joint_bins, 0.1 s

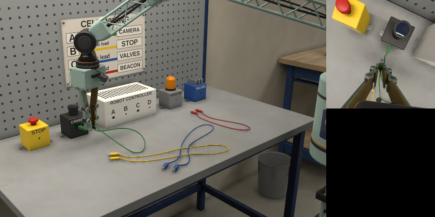R joints 42 68 56 0 55 33, 808 -688 91, 1 -1 -100, -96 -27 -1, 14. Torso joints 281. Base. Camera 1589 652 711, -62 -71 -34, -75 66 0

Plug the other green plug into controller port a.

131 123 139 128 122 130 12 128 128 128 128
